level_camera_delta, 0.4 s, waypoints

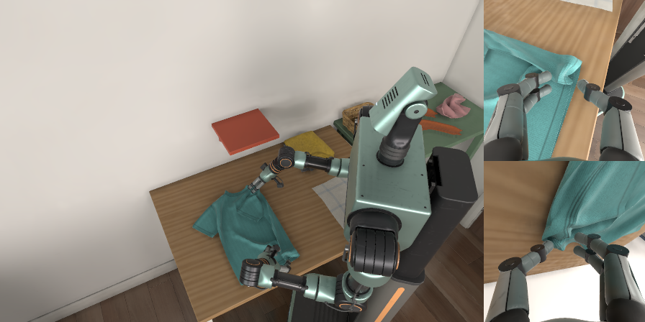R 20 1250 993, -55 83 2, -51 -32 -80, 31, tips 0 -26 145, 12 23 146, -12 22 146. L 114 1250 646, 50 65 56, 70 7 -71, 39, tips 0 29 145, 12 -27 147, -12 -28 147. Base. Camera 1297, -2 74 68, 100 3 0

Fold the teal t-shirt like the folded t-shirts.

R504488497500500500508t500497500i500504500m500506500 L496490497500500500501t500500500i500500500m500500500 B500500500
